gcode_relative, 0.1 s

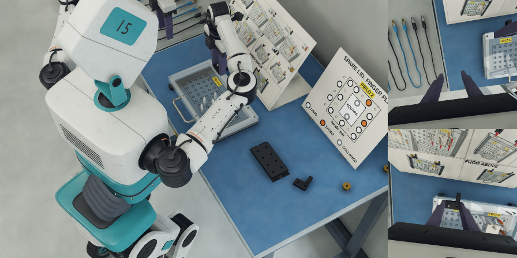R 542 11 65, 0 0 -100, -36 -93 0, 43. L 514 241 128, 0 0 -100, -36 -93 0, 56. Base. Camera -398 -762 1402, 41 40 -82, 66 -75 -4

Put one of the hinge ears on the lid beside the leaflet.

T1 G91 G1 X0.0 Y0.0 Z0.0 A0.0 B0.0 C0.0 S58.3
